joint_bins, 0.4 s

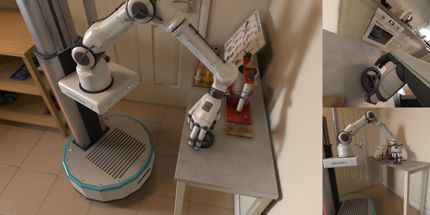R joints -21 44 88 -59 83 111, 635 79 769, 0 0 -100, -9 -100 0, 114, tips 21 -1 176, 34 134 178, 9 134 178, -14 57 94, -30 56 85. Torso joints 457. Base. Camera 840 -543 1594, -40 57 -71, 82 57 -1

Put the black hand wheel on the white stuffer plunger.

128 130 128 128 126 130 197 128 133 128 128 125 128 129 125 128 128 128 128 128 128 128 128 128 128 128
